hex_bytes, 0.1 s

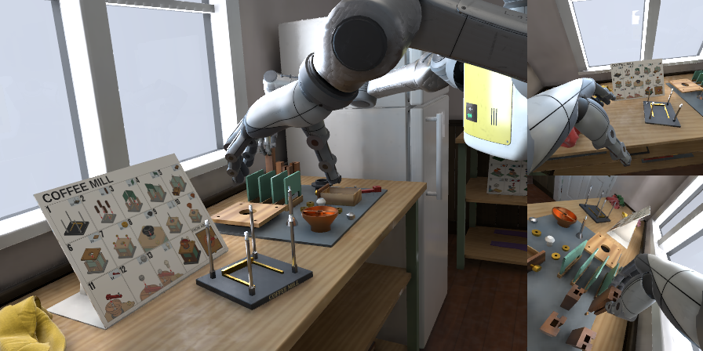R -3 297 1681, 0 100 0, -50 1 -87, 21, tips 15 31 134, 25 68 135, 6 69 135, -11 44 65. L 22 131 604, 8 86 51, 94 10 -32, 104, tips 9 10 133, 25 -112 135, 6 -113 135, -11 -113 131. Base. Camera 473, -2 23 97, 100 8 0

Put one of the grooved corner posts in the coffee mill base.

8348A67157FC800873EFF8008008008008008008008008008008027F48048037FF800800800000800800800800800800800800800800800800800800800
